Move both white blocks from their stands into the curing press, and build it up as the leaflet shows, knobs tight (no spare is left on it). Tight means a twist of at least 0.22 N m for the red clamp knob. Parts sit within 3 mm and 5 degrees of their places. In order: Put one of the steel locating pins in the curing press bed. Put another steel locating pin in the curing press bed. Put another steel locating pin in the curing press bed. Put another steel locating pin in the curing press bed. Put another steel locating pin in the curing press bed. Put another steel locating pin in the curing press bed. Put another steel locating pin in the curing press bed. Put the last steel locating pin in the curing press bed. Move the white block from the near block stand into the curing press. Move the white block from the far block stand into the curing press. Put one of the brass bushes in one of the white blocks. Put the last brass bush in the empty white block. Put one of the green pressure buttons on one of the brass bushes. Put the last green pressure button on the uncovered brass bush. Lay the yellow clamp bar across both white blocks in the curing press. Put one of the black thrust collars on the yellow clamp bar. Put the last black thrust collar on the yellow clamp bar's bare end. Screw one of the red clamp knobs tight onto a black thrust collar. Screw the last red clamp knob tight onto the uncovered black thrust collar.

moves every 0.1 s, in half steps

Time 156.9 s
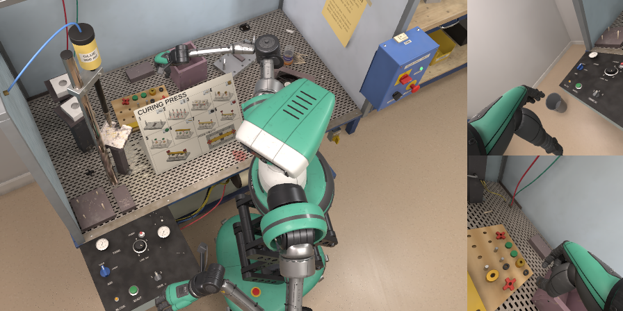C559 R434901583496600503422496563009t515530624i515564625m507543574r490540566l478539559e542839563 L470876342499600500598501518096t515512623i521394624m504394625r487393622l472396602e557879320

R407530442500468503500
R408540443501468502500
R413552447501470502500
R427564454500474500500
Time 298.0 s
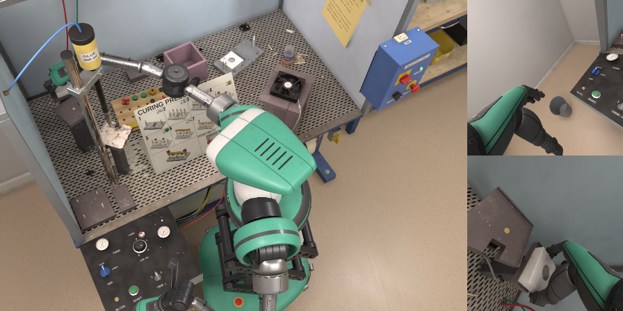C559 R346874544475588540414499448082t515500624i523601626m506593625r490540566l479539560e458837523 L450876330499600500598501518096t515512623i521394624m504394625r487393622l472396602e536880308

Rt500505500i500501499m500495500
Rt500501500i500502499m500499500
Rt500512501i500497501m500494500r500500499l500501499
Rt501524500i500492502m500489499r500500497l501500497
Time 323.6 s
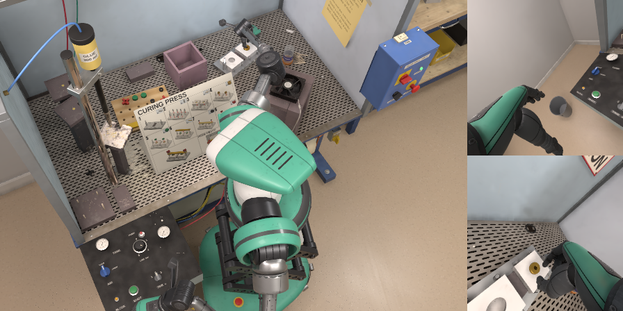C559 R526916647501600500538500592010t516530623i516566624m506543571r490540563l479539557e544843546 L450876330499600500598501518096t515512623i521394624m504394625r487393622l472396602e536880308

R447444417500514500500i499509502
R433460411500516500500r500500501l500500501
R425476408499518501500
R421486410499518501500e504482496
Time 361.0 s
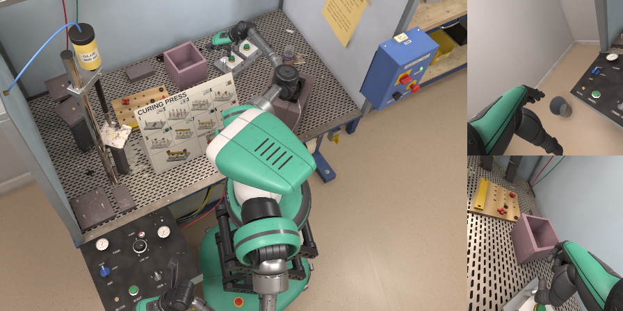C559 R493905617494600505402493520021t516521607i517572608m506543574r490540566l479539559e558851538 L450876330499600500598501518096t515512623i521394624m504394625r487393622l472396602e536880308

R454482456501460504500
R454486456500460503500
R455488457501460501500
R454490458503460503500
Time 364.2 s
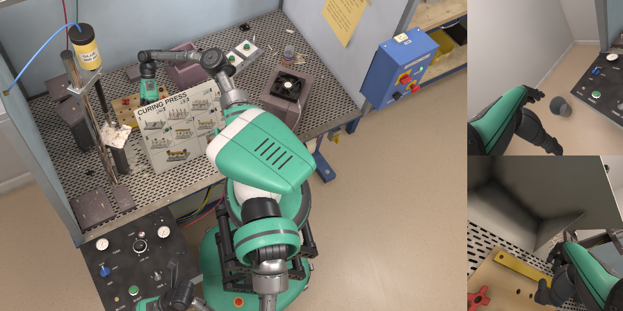C559 R425918552481598491527496404021t516521607i517572608m506543574r490540566l479539559e494842548 L450876330499600500598501518096t515512623i521394624m504394625r487393622l472396602e536880308

hold
R492512494503494500500
R486528488503488500500
R482546484501484501500e455510480
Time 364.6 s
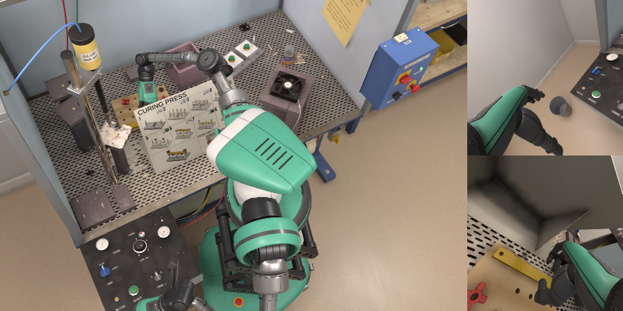C559 R423921551481598491532497405021t516521607i517572608m506543574r490540566l479539559e490841547 L450876330499600500598501518096t515512623i521394624m504394625r487393622l472396602e537880308

R483554483501486501500e455518480
R486554486501488501500e461524480
R487542490501490501500e471522481
R494532494
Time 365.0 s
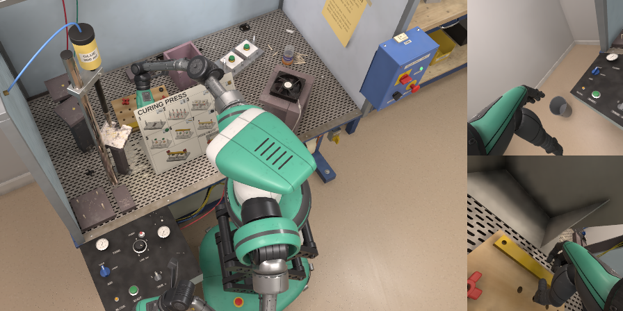C559 R420931548481598490540498408021t516521607i517572608m506543574r490540566l479539559e482846543 L450876330499600500598501518096t515512623i521394624m504394625r487393622l472396602e537880308

R496522496500496500500
R499512499
R500506500
hold
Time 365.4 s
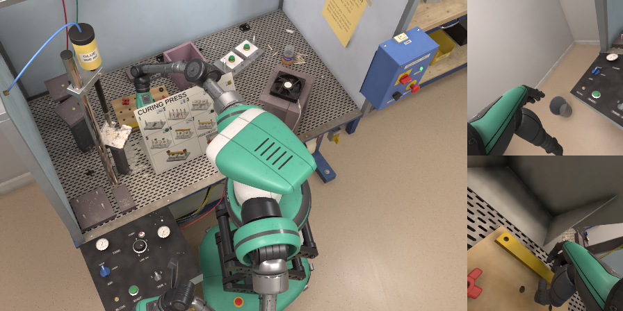C559 R420934548481598489541498409021t516521607i517572608m506543574r490540566l479539559e480848541 L450876330499600500598501518096t515512623i521394624m504394625r487393622l472396602e537880308

hold
hold
R501506499
R501512496e503512500
R500516497e503516497
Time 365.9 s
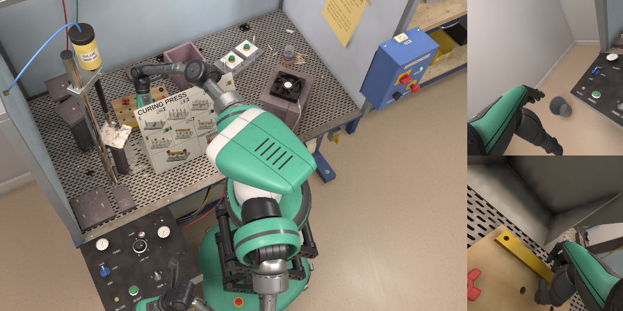C559 R420936547481598489541498409021t516521607i517572608m506543574r490540566l479539559e480849541 L450876330499600500598501518096t515512623i521394624m504394625r487393622l472396602e537880308

R501514501
R500510500
R500506500
hold
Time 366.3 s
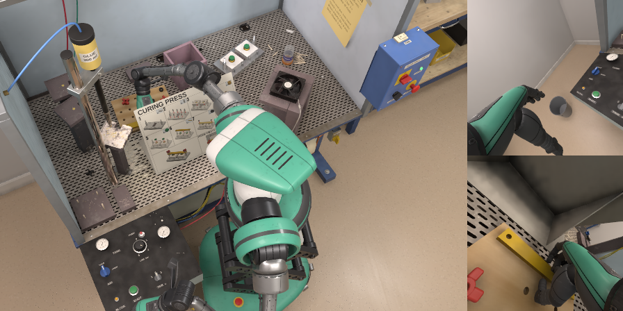C559 R420938547481598489541498409021t516522607i517572607m506543574r490540566l479539559e479851540 L450876330499600500598501518096t515512623i521394624m504394625r487393622l472396602e537880308

hold
Rt501503500i501497500
Rt501505500i501495500
hold
Ri500495501
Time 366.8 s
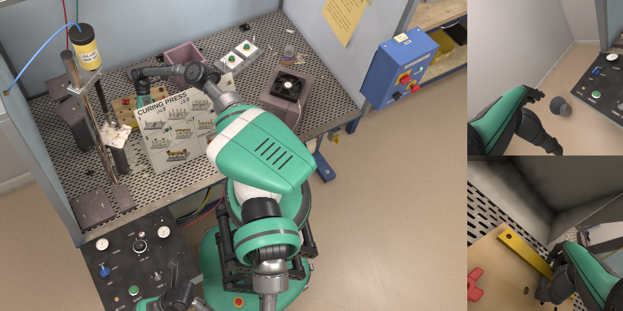C559 R420938547481598489541498409015t517526607i518567607m506543574r490540566l479539559e479851540 L450876330499600500598501518096t515512623i521394624m504394625r487393622l472396602e537880308

Rt500502500i500495501
Ri500495500
R500502500t500500499i500499500
Rt500503498i501496498m500500499r500500499l500500499
Rt501508497i502492496m500500497r500500497l501500497
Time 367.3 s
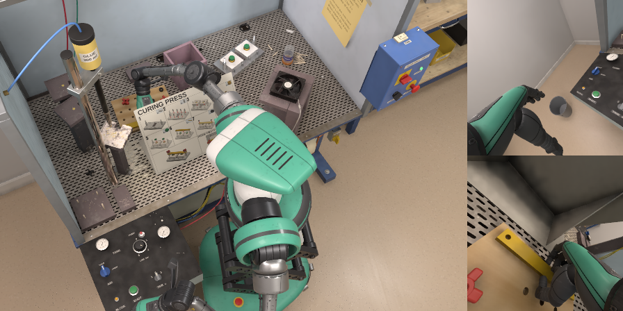C559 R420937547481598489541498409012t517527606i518565608m506543574r490540566l478539559e479851540 L450876330499600500598501518096t515512623i521394624m504394625r487393622l472396602e537880308

Rt501511495i502488494
Rt501511496m500500497r500500497l501501497
R501498501t501512495i502487494m500500497r500500497
R500496500m500500497r500500497l500500498
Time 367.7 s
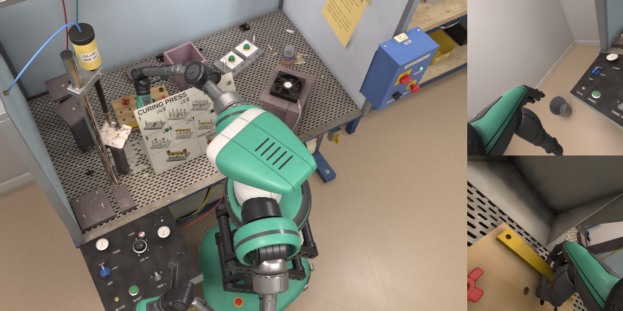C559 R420937547481598490541498409011t517528606i518565608m506543570r490540562l479540556e479851540 L450876330499600500598501518096t515512623i521394624m504394625r487393622l472396602e537880308

R500492500t501510496i502488495m500500497r500500497l500500498e510502504
R500484500t500506498i501492497m500500497r500500497l500500498
R504466504500502500500t500505498i501493497m500500497l500501498
R507448504500506500500m500500497r500501498l500501498
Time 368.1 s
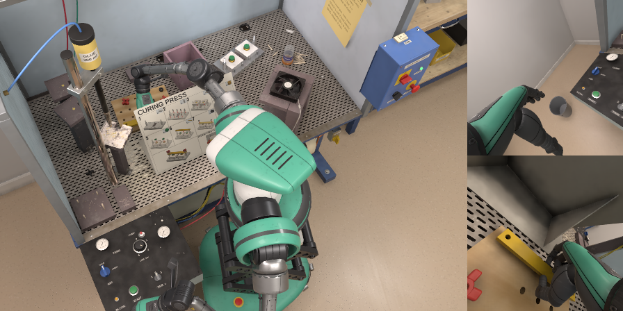C559 R420934547481598489541498409011t518528607i517564608m507543566r491540558l479540553e482850542 L450876330499600500598501518096t515512623i521394624m504394625r487393622l472396602e536880308

R520428517500516500500m500500497
R534416529500524500500t500507497i501491496m500501498l500501499
R545420540500532500500t500508496i502490495r499501499l500501499
R549434544500538500500t500510496i502489495m500501499
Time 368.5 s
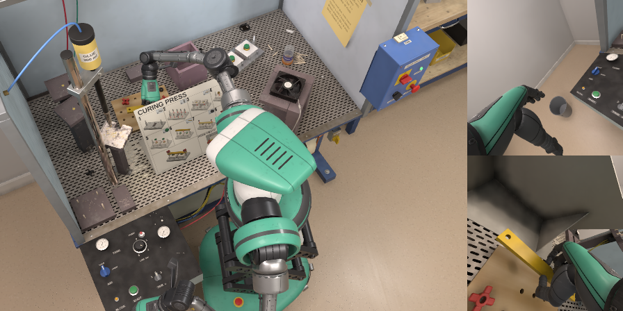C559 R427918554480598494523499403012t518528607i517564608m507544563r490541557l478542551e496843549 L450876330499600500598501518096t515512623i521394624m504394625r487393622l472396602e536880308

R550448546499540499500t500511495i502488494r499501499
R550456546497540500500t501512494i503487493r500502499
R550464546499540501500e579496510
R552470547500540500500e578494502
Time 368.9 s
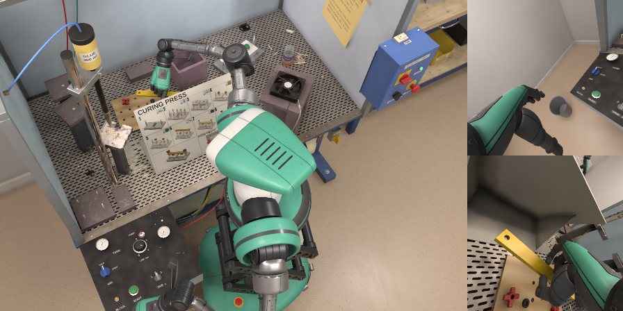C559 R437909564478598499495498400012t518528607i519564608m506545563r490543556l478542551e513840552 L450876330499600500598501518096t515512623i521394624m504394625r487393622l472396602e536880308

R550474546500540500500e568496501
R550474546499540499500
R549478547500540500500
R550480546500538500500
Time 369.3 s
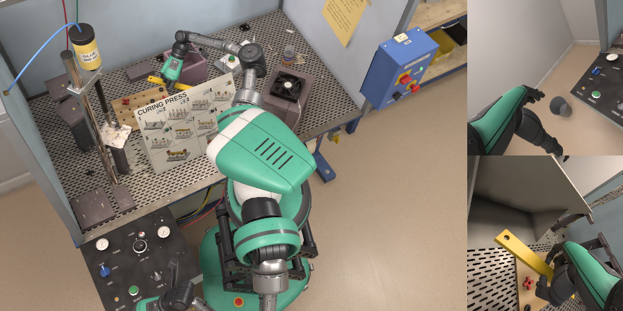C559 R447905574479598505467498406011t518528607i519564608m506545563r490543556l478542551e527839551 L450876330499600500598501518096t515512623i521394624m504394625r487393622l472396602e536880308

R552482547500538500500
R550484546500540500500
R550486546500540500500
R550486546500540500500
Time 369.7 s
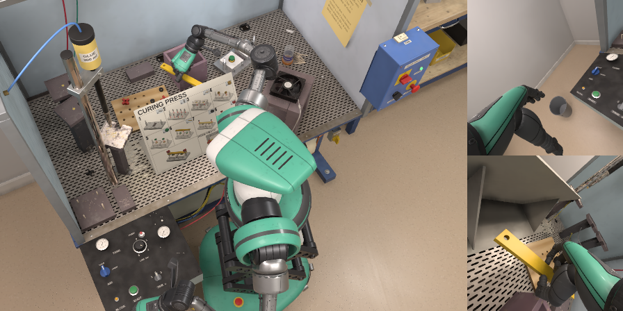C559 R457902583481598510442498418011t518528607i519564608m506545563r490543556l478542551e538837549 L450876330499600500598501518096t515512623i521394624m504394625r487393622l472396602e537880308

R549488547500540500500
R549490547500540500500
R549492547500540500500
R550492546500540500500
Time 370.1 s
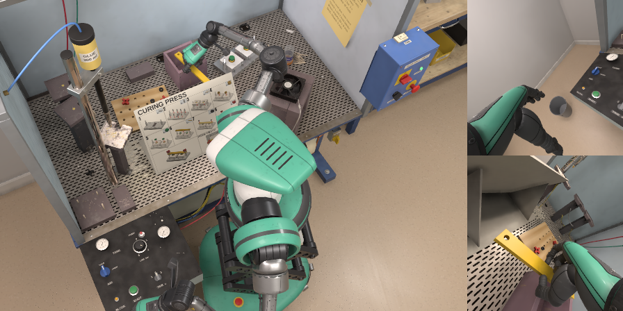C559 R467900593485598514422497438011t518528607i519564608m506545563r490543556l478542551e546835545 L450876330499600500598501518096t515512623i521394624m504394625r487393622l472396602e536880308

R550492546500538500500
R550494546501538499500
R549496547501540499500
R549496547500540500500
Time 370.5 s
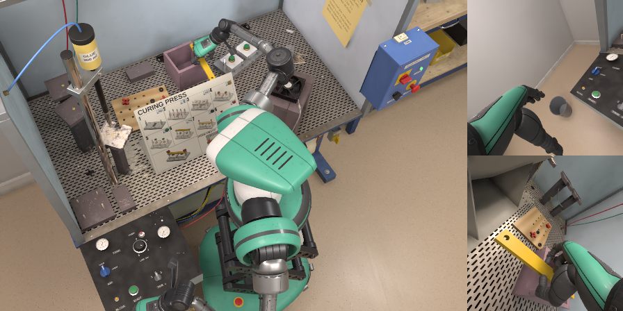C559 R476900602490598518409498458011t518528607i519564608m506545563r490543556l478542551e552834543 L450876330499600500598501518096t515512623i521394624m504394625r487393622l472396602e536880308

R550498549501540501500e519486488
R549500547500540500500
R550500546501540499500
R547500546501540499500
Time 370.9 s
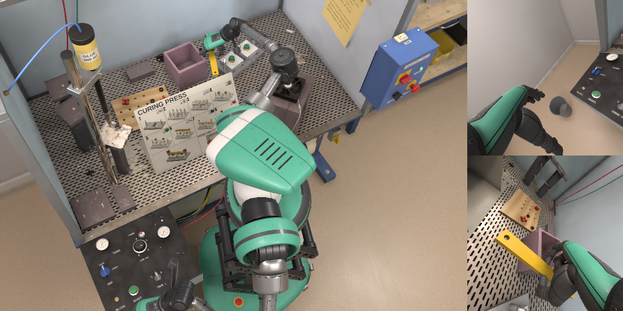C559 R488900613496598520401498489011t518528607i519564608m506545563r490543556l478542551e555832540 L450876330499600500598501518096t515512623i521394624m504394625r487393622l472396602e536880308

R549502547501540499500
R549504547500540500500
R550506549501540501500
R550508549501540501500
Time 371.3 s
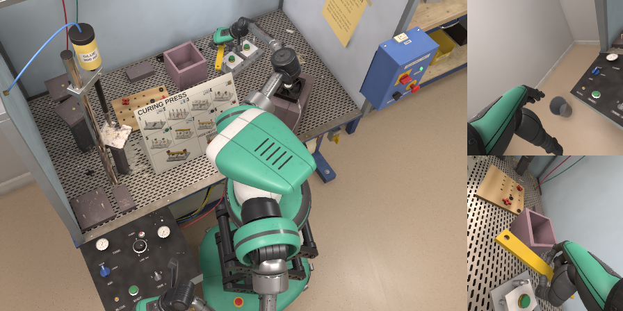C559 R498901623501598520401497517012t518528607i519564608m506545563r490543556l478542551e556831539 L450876330499600500598501518096t515512623i521394624m504394625r487393622l472396602e536880308

R549510547501538499500
R549510547501538499500
R547514549501540499500e486492508
R547516549500540500500e481494510
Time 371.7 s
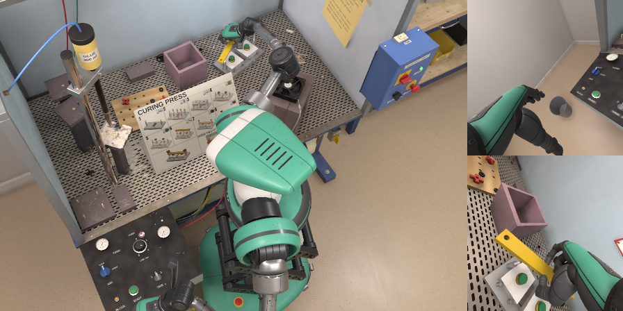C559 R508904632507598519410498543012t518528607i519564608m506545563r490543556l478542551e555831540 L450876330499600500598501518096t515512623i521394624m504394625r487393622l472396602e536880308

R549522547500540500500
R547528546501538499500
R539532537501532499500
R528534529501524499500t502512495
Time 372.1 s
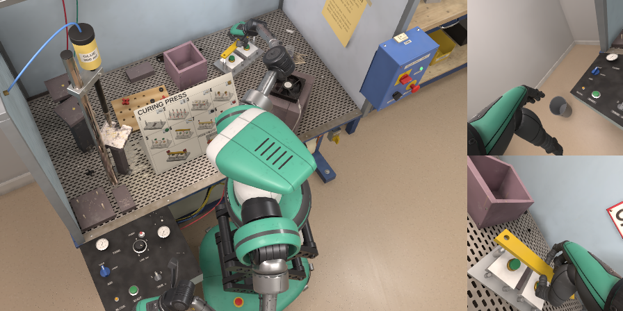C559 R517910641511598516423498564012t518528607i519564608m506545563r490543556l478542551e550832543 L450876330499600500598501518096t515512623i521394624m504394625r487393622l472396602e536880308

R517530517501514499500
R508524509501508499500e497524503
R503514503
R500506500
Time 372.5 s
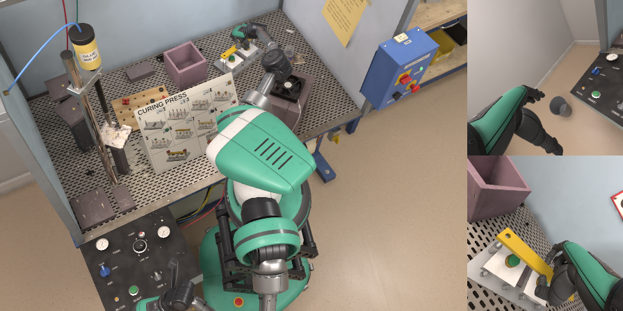C559 R519915643513598516427498568012t519528607i519564608m506545563r490543556l478542551e549837544 L450876330499600500598501518096t515512623i521394624m504394625r487393622l472396602e536880308

hold
hold
hold
R501502501
R501506504500498500500
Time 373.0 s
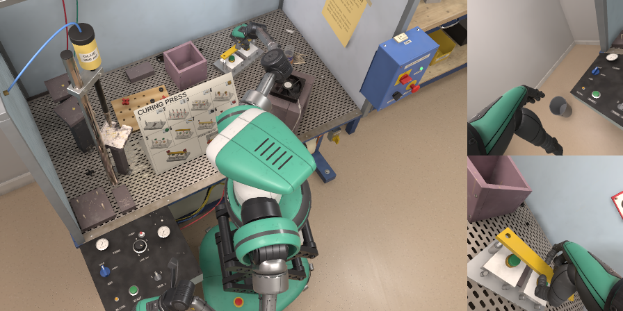C559 R519915643513598516426498568012t519528607i519564608m506545563r490543556l478542551e549838544 L450876330499600500598501518096t515512623i521394624m504394625r487393622l472396602e536880308

R501508504
R499506501
R500504500
R500504500
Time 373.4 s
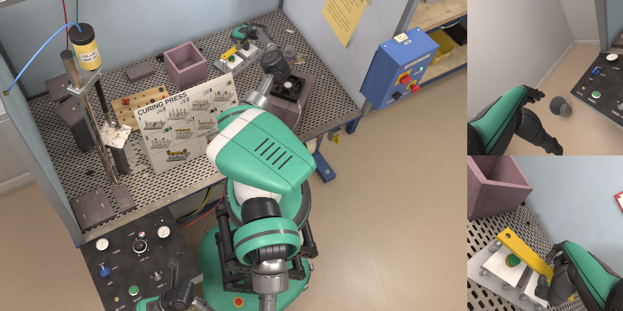C559 R519917643513598516426498567012t519528607i519564608m506545563r490543556l478542551e548840545 L450876330499600500598501518096t515512623i521394624m504394625r487393622l472396602e536880308

R501504499
R500504500
R500502500
hold
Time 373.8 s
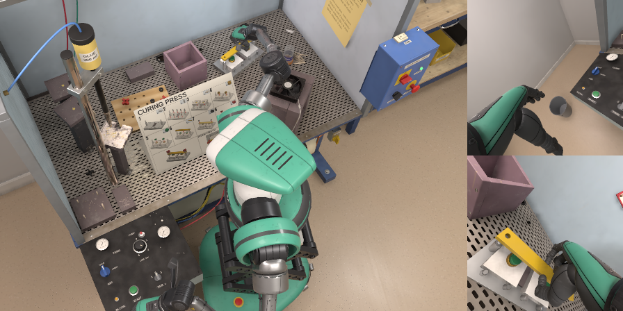C559 R519918644513598516426498567012t519528607i519564608m506545563r490543556l478542551e548840545 L450876330499600500598501518096t515512623i521394624m504394625r487393622l472396602e536880308

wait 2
R499502499
R499506499
R499510499
R500510500
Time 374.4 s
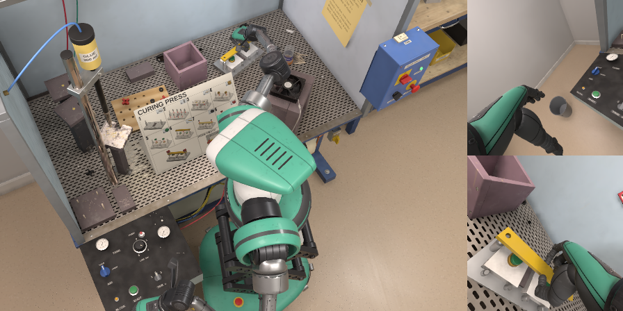C559 R519919643513598517426498567012t519528607i519564608m506545563r490543556l478542551e548841545 L450876330499600500598501518096t515512623i521394624m504394625r487393622l472396602e536880308

R500510500
R500510500
R500510500
R500510500
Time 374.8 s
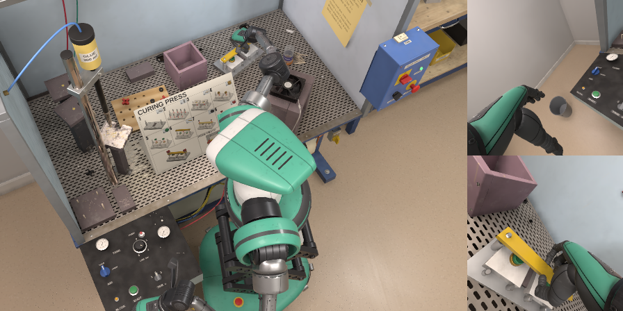C559 R519922643513598516426498567012t519528607i519564608m506545563r490543556l478542551e547843545 L450876330499600500598501518096t515512623i521394624m504394625r487393622l472396602e536880308

R500510500
R500510500
R501510499
R501508499
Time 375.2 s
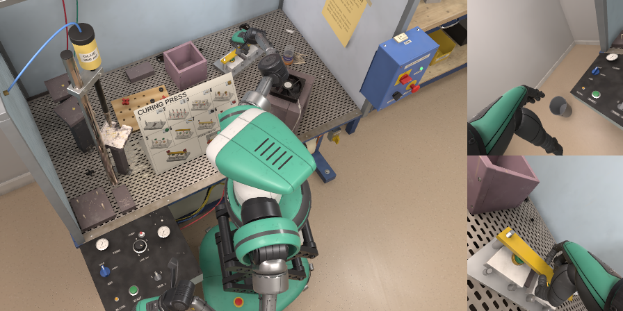C559 R519924643513598517426498567012t519528607i519564608m506545563r490543556l478542551e547845545 L450876330499600500598501518096t515512623i521394624m504394625r487393622l472396602e536880308

R500504500
hold
hold
hold
R500502500t500506497i500493497
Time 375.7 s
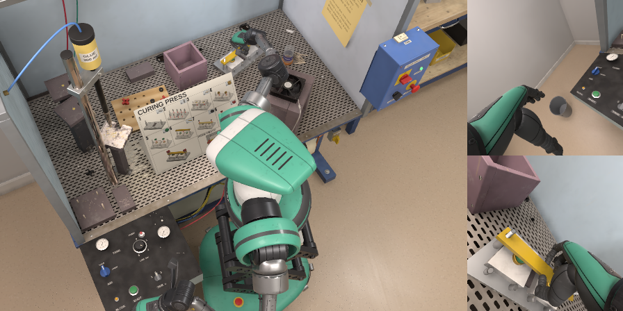C559 R519925643513598517426498567012t519528607i519564608m506545563r490543556l478542551e547846545 L450876330499600500598501518096t515512623i521394624m504394625r487393622l472396602e536880308

Rt500501500i500499500
Rt500499500i500501500
Rt500498500i500502500
Rt500497500i500502500
Rt500497501i500503500
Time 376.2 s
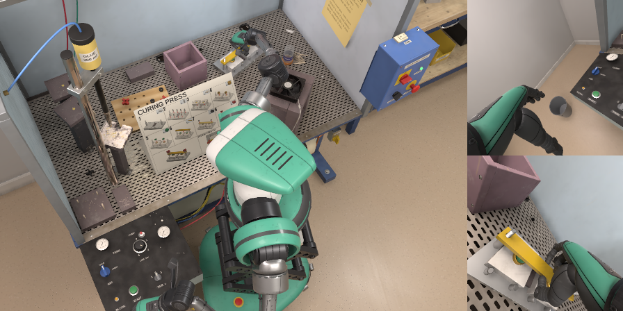C559 R519925643513598517426498567016t519525607i519567608m506545563r490543556l478542551e547846545 L450876330499600500598501518096t515512623i521394624m504394625r487393622l472396602e536880308

Rt499494500i499506499m500499504r500498504l501498502
Rt498497499m500499506r500499503l500499503
Ri498503500m500500506r500498507l500498506
Rm500500506r500500504l500499504
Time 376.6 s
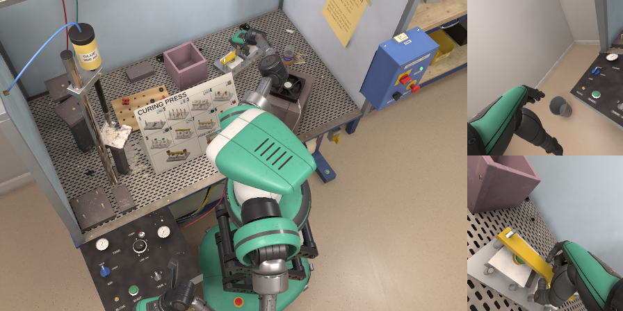C559 R519925643513598517426498567022t517522606i517572608m506544568r490542560l478540554e546846545 L450876330499600500598501518096t515512623i521394624m504394625r487393622l472396602e536880308

R500494500i499500500m500500506r500500504
R500482500r500500502l500500502
R500458500t500501500i500498499r500499503l501499503
R500430500t500505499i501495498m500500499r500499501l501500501
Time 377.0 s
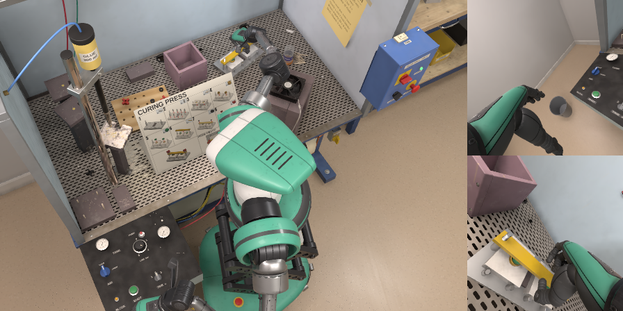C559 R519919643513598517426498567020t517522606i517571607m506544574r490541565l479539559e547843545 L450876330499600500598501518096t515512623i521394624m504394625r487393622l472396602e536880308

R500408500t500501500i500499500m500500501r500499502l501500501
R500400500t500505499i501495499m500500499r500500499l500500499
R499420499t500500501i500501501m500500501r500500501l500500501
R500460500t500502500i500497500m500500499r499500500
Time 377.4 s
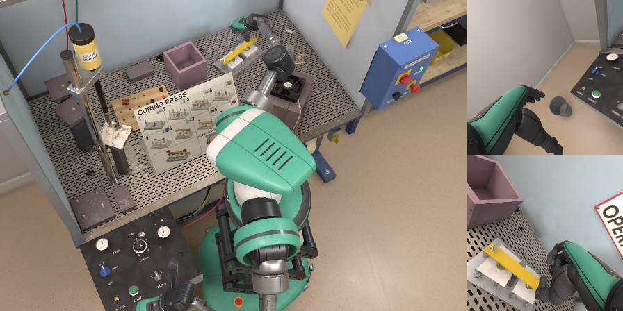C559 R519902643513598517426498567015t517526606i517568607m506544574r490540565l479539559e550832543 L450876330499600500598501518096t515512623i521394624m504394625r487393622l472396602e536880308

R500490500t500498501i499502501m500500501r500500501
hold
hold
R500500500i500501500
hold
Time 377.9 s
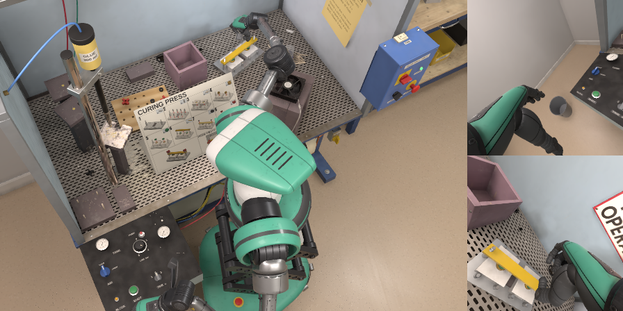C559 R519902643513598516426498567017t517524607i517569608m506544574r490540566l479539560e550831543 L450876330499600500598501518096t515512623i521394624m504394625r487393622l472396602e536880308

R496500499
R486504491497498500500
R468510476492496500500
R444514457487494501500e507502499
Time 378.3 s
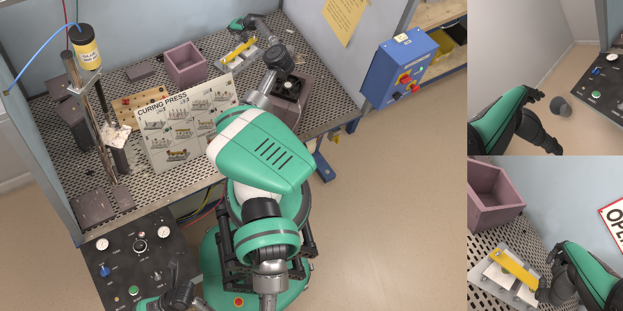C559 R514904640513598513425501566017t517524607i517570608m506544574r490540566l479539560e550830543 L450876330499600500598501518096t515512623i521394624m504394625r487393622l472396602e536880308

R424514442486492500500e513508496
R412506432489490500500e517510495
R406496429492490497500e514510495
R406482432497492497500e514512495
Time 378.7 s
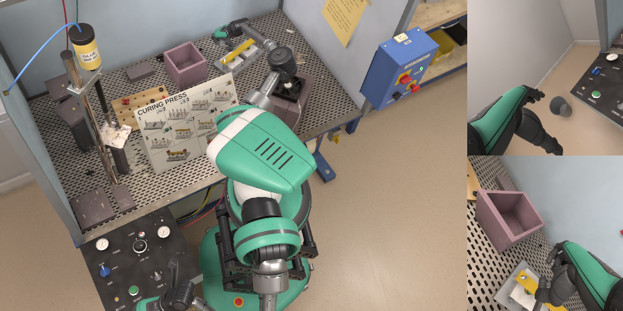C559 R496904626513599507421506561017t517524607i517570608m506544574r490540566l479539560e553832541 L450876330499600500598501518096t515512623i521394624m504394625r487393622l472396602e536880308

R415470438503494497500e514508492
R424462445508496500500e514506492
R436458457511498500500e513510493
R451460470513500502500e511510494
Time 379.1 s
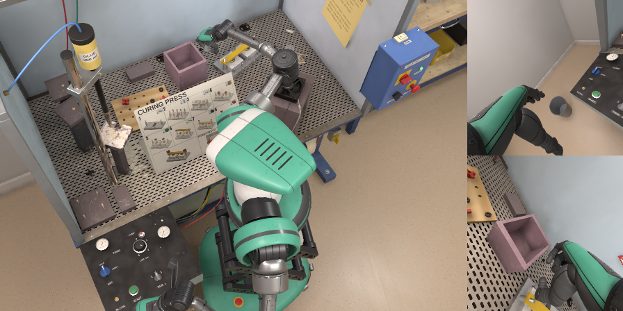C559 R482896616513598514419503559017t517524607i517570608m506544574r490540566l479539560e556833540 L450876330499600500598501518096t515512623i521394624m504394625r487393622l472396602e536880308

R469472480510500502500e507506496
R485486490e506506497
Re500502500
hold
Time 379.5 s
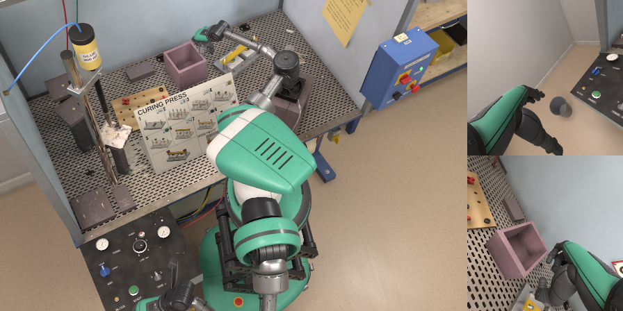C559 R479894614513598517419500559017t517524607i517570608m506544574r490540566l479539560e557834539 L450876330499600500598501518096t515512623i521394624m504394625r487393622l472396602e537880308

hold
R500498500
B499500500
B493498502
B481493506
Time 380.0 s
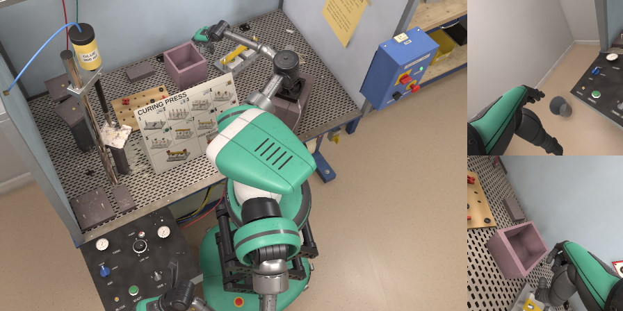C559 R479894615513598517419501559017t517524607i517570608m506544574r490540566l479539560e558834540 L451876330499600500598501518096t515512623i521394624m504394625r487393622l472396602e537880308

B468488511
B457485514
B449483516
B446481517
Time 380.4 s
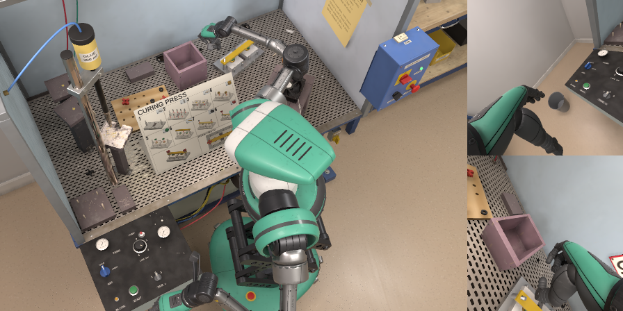C559 R487894621512598517417501556017t517524607i517570608m506544574r490540566l479539560e568834549 L469876336499600500598501521096t515512623i521394624m504394625r487393622l472396602e556880317

B448482517
B455484515
B464488511
B477492507
